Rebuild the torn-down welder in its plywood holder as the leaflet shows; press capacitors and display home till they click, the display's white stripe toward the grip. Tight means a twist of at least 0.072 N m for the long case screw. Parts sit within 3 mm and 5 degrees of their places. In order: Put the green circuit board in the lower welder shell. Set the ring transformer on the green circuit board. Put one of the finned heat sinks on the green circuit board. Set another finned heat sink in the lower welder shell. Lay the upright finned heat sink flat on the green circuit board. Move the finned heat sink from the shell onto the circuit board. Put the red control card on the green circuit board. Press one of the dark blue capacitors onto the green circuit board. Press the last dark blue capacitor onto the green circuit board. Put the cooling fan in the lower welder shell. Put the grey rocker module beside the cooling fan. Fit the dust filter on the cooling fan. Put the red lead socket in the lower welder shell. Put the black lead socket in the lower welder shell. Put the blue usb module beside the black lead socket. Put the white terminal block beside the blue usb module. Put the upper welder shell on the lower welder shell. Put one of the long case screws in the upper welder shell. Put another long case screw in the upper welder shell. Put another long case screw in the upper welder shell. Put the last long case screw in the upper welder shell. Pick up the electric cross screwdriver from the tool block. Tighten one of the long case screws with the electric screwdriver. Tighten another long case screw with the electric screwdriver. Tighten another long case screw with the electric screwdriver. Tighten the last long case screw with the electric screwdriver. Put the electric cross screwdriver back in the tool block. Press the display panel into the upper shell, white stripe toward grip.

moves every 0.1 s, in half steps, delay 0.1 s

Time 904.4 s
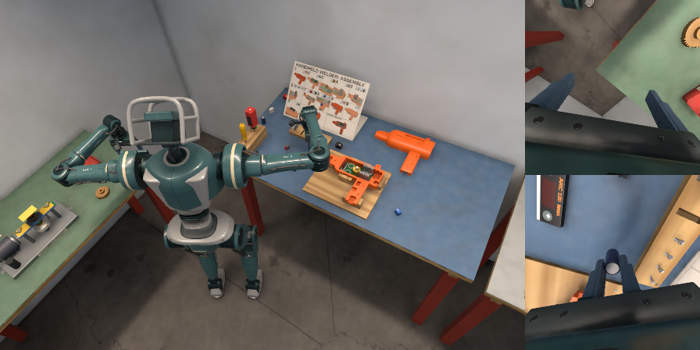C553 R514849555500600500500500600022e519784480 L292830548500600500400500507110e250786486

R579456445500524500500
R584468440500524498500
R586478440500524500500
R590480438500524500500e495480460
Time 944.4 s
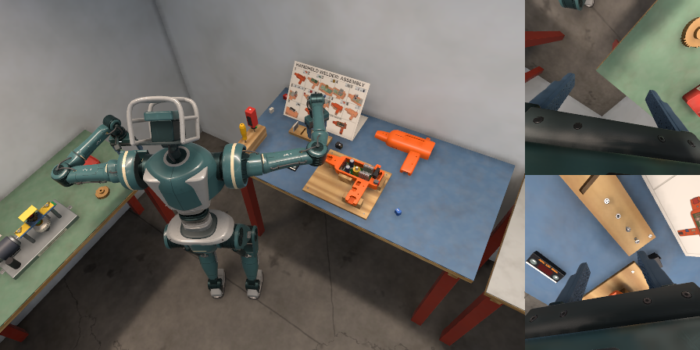C553 R522841568499600500586500552074e517789493 L292831548500600500400500507110e250786486

R431508581500466500500
R433508581502466500500
R435510576500468500500
R442514568500472500500
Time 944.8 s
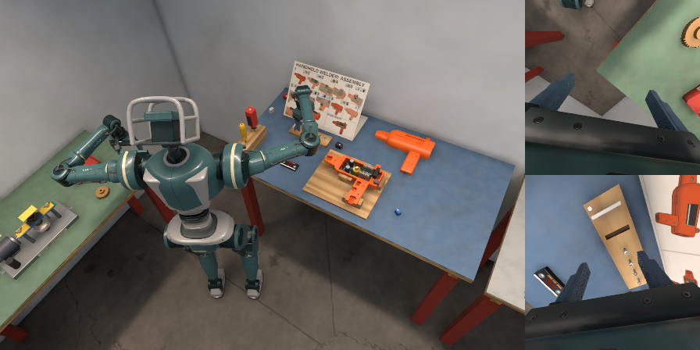C553 R508842585499600500570500572074e510793510 L292830548500600500400500507110e250786486

R461520547500478500500
R481526521502484500500
R494522506502490500500
R500512500
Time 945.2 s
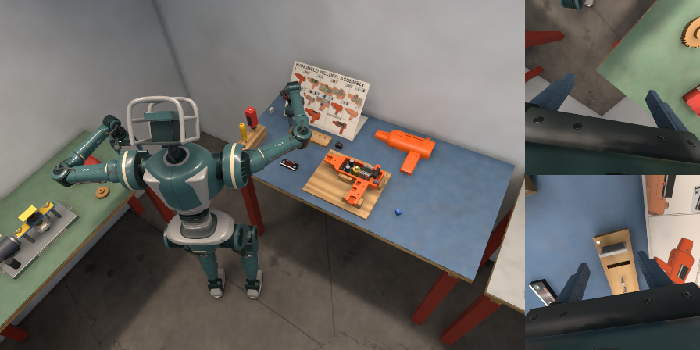C553 R499845595500600500557501582074e503796521 L292831548500600500400500507110e250786486

hold
hold
R500500500
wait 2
R502510502
